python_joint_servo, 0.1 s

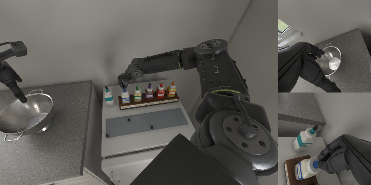R joints 90 65 -114 95 63 -33 39, 566 -338 173, 0 0 -100, 99 15 0, 3, tips 13 31 104, 20 44 105, 4 50 105, -9 36 47, -18 35 43. L joints 135 23 -116 107 -89 66 -98, 510 31 448, 0 0 -100, -100 0 0, 81, tips 13 10 103, 18 -89 104, 3 -90 105, -11 -90 102, -24 -88 86. Torso joints 871. Base. Head -42 47. Camera 114 -55 691, 51 -45 -73, -67 -75 0
right.servo_j([1.576, 1.127, -1.993, 1.659, 1.108, -0.584, 0.680])
right.gripper.move(0.003)
right.move_thumb(0.013, 0.031, 0.104)
right.move_index(0.020, 0.044, 0.105)
right.move_middle(0.004, 0.050, 0.105)
right.move_ring(-0.009, 0.036, 0.047)
right.move_little(-0.018, 0.035, 0.043)
left.servo_j([2.357, 0.399, -2.021, 1.861, -1.556, 1.157, -1.711])
left.gripper.move(0.081)
left.move_thumb(0.013, 0.010, 0.103)
left.move_index(0.018, -0.089, 0.104)
left.move_middle(0.003, -0.090, 0.105)
left.move_ring(-0.011, -0.090, 0.102)
left.move_little(-0.024, -0.088, 0.086)
torso.move(0.871)
base.move(0.000, 0.000, 0.000)
head.move(-0.728, 0.819)

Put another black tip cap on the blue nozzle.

right.servo_j([1.575, 1.127, -1.995, 1.657, 1.115, -0.579, 0.668])
right.gripper.move(0.005)
right.move_thumb(0.013, 0.030, 0.104)
right.move_index(0.020, 0.046, 0.105)
right.move_little(-0.018, 0.034, 0.044)
head.move(-0.726, 0.818)
